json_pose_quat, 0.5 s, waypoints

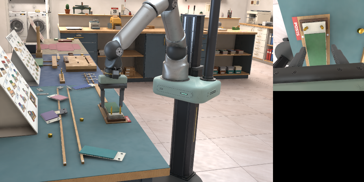R 610 30 54, 3 0 -100, 79 -61 2, 65. Camera 1544 837 471, -78 -57 -28, -60 80 4
{"arm": {"position": [0.610, 0.030, 0.054], "rotation": [0.007, 0.897, 0.443, 0.012], "gripper": 0.065}}

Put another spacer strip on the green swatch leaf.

{"arm": {"position": [0.611, -0.159, 0.054], "rotation": [0.003, 0.902, 0.432, 0.008]}}
